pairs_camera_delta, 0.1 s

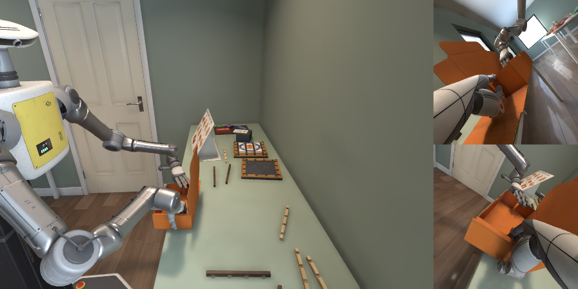R -176 346 1039, 2 92 38, 10 -38 92, 36, tips 16 33 134, 25 84 136, 6 86 135, -11 85 131. L -197 263 1323, 27 96 -9, -30 17 94, 55, tips 29 -90 96, 25 -157 103, 4 -166 110, -20 -160 100. Base. Camera 1524, -2 -92 -39

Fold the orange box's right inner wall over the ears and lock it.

R: position x=+0 y=+0 z=+0 grip=-3 thumb thumb_x=+0 thumb_y=+2 thumb_z=+0 index index_x=+0 index_y=-1 index_z=+0 middle middle_x=+0 middle_y=+0 middle_z=+0 ring ring_x=+0 ring_y=+0 ring_z=+0 | L: position x=-1 y=+5 z=+2 rotation rx=+1.1 ry=+0.2 rz=+0.1 grip=-2 thumb thumb_x=+0 thumb_y=+0 thumb_z=-2 index index_x=+2 index_y=+2 index_z=+2 middle middle_x=+0 middle_y=+0 middle_z=+0 ring ring_x=+0 ring_y=+2 ring_z=+3 | base forward=+0 left=+0 turn_left=+0.0
